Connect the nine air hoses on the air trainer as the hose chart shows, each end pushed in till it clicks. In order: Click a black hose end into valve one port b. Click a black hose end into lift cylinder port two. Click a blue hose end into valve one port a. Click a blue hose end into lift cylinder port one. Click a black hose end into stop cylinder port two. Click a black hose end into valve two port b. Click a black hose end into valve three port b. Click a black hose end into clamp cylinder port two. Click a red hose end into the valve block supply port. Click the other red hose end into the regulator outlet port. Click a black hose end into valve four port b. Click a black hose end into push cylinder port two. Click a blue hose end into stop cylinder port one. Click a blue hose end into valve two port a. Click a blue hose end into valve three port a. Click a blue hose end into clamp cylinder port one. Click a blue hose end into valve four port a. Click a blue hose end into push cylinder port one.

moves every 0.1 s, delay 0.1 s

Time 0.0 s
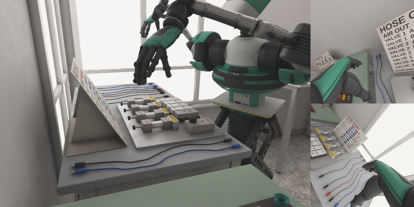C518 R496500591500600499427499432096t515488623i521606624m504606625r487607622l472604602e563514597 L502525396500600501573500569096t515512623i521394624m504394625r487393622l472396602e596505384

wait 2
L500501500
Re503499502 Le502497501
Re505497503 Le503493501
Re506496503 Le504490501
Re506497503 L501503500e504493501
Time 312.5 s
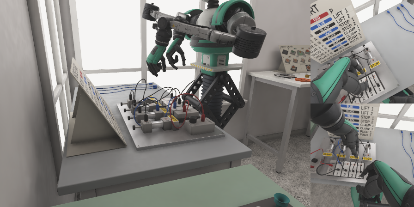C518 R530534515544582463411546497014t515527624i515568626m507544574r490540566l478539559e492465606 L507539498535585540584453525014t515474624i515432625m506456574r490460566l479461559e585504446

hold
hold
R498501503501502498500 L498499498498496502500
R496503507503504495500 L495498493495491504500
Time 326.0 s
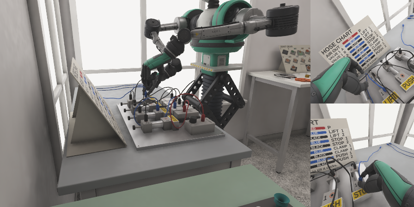C518 R489570514470577444408492537000t515540624i515562628m507545563r490543556l478542551e494490592 L497545457490599514599508513014t515474624i515432625m506456574r490460566l479461559e609487444

R501510501
R501510501
R501511500
R501511500t503529486i507462482
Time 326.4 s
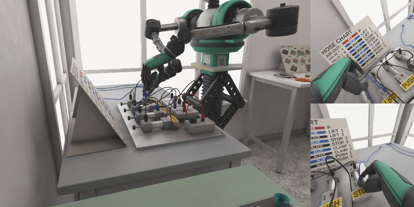C518 R489572514470577444408491537000t516541624i516562628m507545563r490543556l478542551e495491592 L497545457490599514599508513014t515474624i515432625m506456574r490460566l479461559e609487444

hold
R501508501
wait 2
R501504500
R501501500
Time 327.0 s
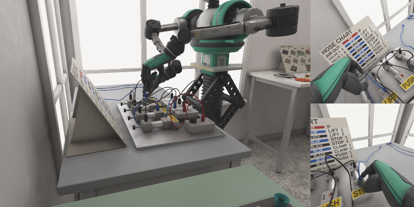C518 R489572514470577444408491537000t517540624i516562628m507545563r490543556l478542551e495491592 L497545457490599514599508513014t515474624i515432625m506456574r490460566l479461559e609487444

R500499500
R500497500
hold
hold
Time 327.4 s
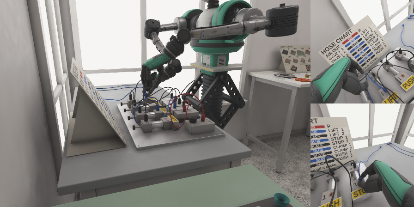C518 R489572514471578444407492537000t515540624i515562628m507545563r490543556l478542551e494491592 L497545457490599514599508513014t515474624i515432625m506456574r490460566l479461559e609487444

Rt503523490i505471488
R501499500t501508497i502490497
Rt500499500i500501500
R501498501t500499500i499501500
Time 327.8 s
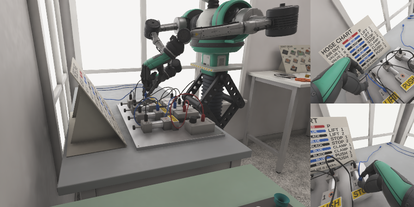C518 R489572514471578444408492537000t515539624i516563628m507545563r490543556l478542551e494491592 L497545457490599514599508513014t515474624i515432625m506456574r490460566l479461559e609487444

R502494505t500498500i499501500
R503489509t500498500i499501500
R503480515t500495500i499503499m500500502r500499501l500499501
R501472520t500490500i500506498m500501504r500499502
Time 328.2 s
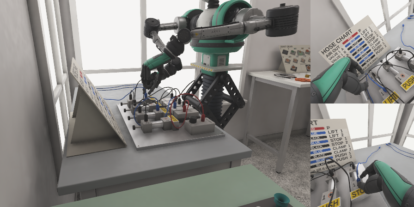C518 R490567518471578444408492537004t515536625i515565628m507545563r490543556l478542551e493487595 L497545457490599514599508513014t515474624i515432625m506456574r490460566l479461559e609487444

R495465523499503498500t500490500i500504498m500499505r500498506l501498505
R487462522499505495500i500502499m499498507r500499504l501499504
R475462515497508491500i500499500m499498506r500497504
R465466507494510489500m499501503r500498503l501499503
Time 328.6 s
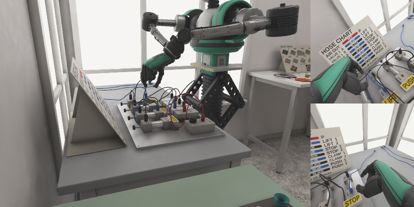C518 R485552526473578444410500543014t515527625i515569626m506543571r490540561l478540555e489477608 L497545457490599514599508513014t515474624i515432625m506456574r490460566l479461559e609487444

R458472498492509489500m500500502r500499503
R455478491490505491500m500500502l500499503
R454484484489499494500m500500502r500501501
R455488480487494497500m500500502r500501501
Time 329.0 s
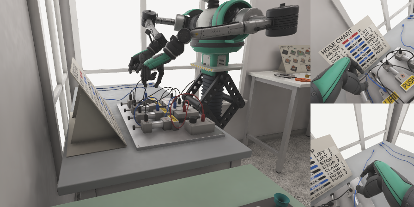C518 R467542522479573436414518549014t515526625i515568626m506544573r490539564l478538559e489475618 L497545457490599514599508513014t515474624i515432625m506456574r490460566l479461559e609487444

R457491475486488500500r500501501
R460495472486484502500r500501501
R467498473486482503500r500500501
R477501476488482504500
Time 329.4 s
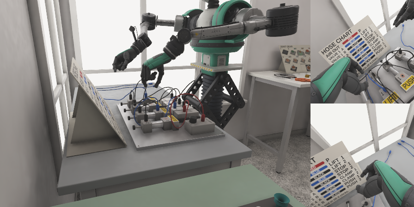C518 R451539511493559420407525526014t515526625i515568626m506543574r490540566l478538559e488480622 L497545457490599514599508513014t515474624i515432625m506456574r490460566l479461559e609487444

R487502484491485504500
R495502492494489503500
hold
R501501499498498501500
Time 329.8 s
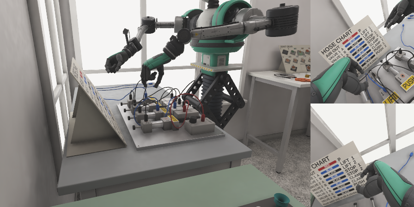C518 R448539506504551414403522509014t515526625i515568626m506543574r490540566l478538559e488483622 L497545457490599514599508513014t515474624i515432625m506456574r490460566l479461559e609487444

hold
R500501500500500500500
hold
hold
